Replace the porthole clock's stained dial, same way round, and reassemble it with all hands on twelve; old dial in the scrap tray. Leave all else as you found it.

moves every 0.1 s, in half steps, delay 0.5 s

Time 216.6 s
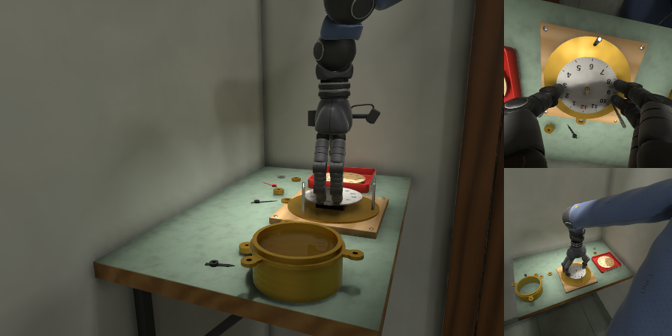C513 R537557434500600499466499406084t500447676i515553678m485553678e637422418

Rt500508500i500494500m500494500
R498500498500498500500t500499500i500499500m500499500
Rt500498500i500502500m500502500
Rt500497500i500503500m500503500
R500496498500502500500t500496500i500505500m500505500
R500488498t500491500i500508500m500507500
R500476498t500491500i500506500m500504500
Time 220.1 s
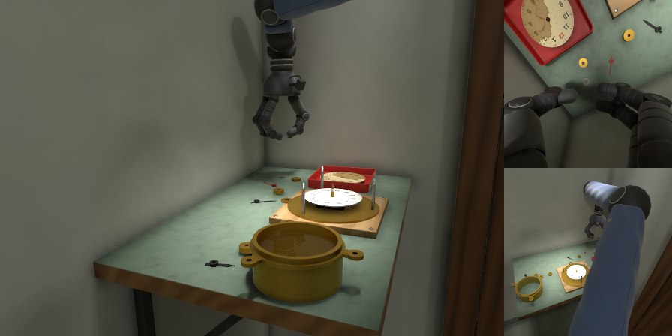C513 R518546508500600499411499455025t500474659i515522660m485521660e593449425

hold
hold
R498498498
hold
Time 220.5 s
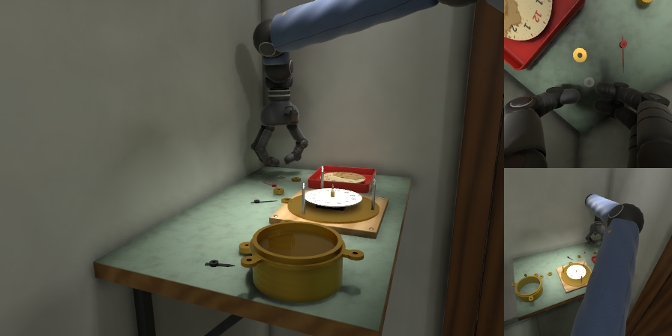C513 R518563510500600499406500467022t500475659i515520660m485520660e594458430

hold
hold
R500508498
R500520498
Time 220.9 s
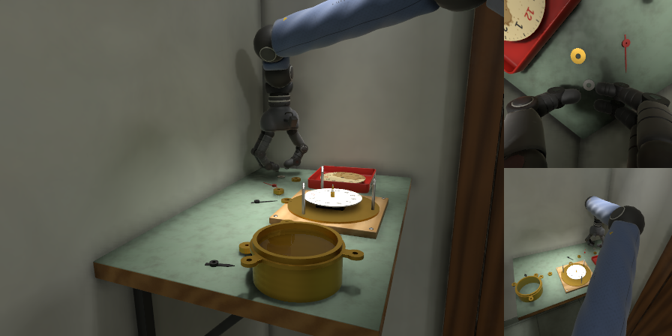C513 R517565510500600500406500467021t500477658i515521660m485521660e595459430

R500524498
R500516498
R500510498
R500506498
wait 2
